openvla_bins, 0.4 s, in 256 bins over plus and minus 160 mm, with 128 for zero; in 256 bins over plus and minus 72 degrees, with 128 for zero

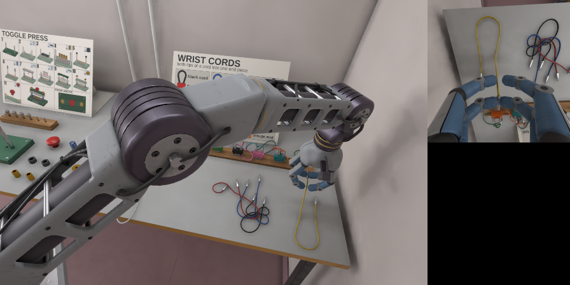R 254 107 666, -3 71 71, -97 -18 14, 7, tips 18 -9 140, 18 13 138, -18 8 131, -18 -10 131. Camera 622, 3 -74 -67

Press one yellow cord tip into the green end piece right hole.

128 128 128 128 128 128 33 128 128 128 128 131 131 128 128 128 128 128 128
